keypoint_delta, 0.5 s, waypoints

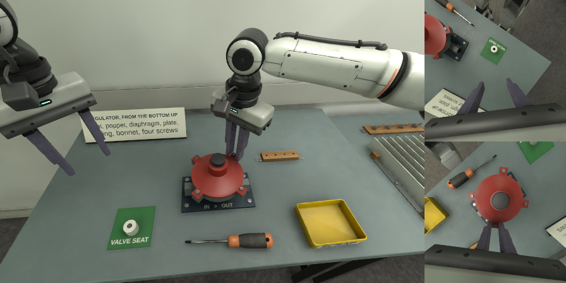R 60 380 327, 0 100 0, -76 0 65, 19. L -267 312 252, 0 100 0, -71 0 -70, 64. Base. Head 0 46. Camera 489, 0 72 70, 100 0 0

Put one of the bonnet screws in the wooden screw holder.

R500492500486500513514500488 L500500500 B500500500 E499500
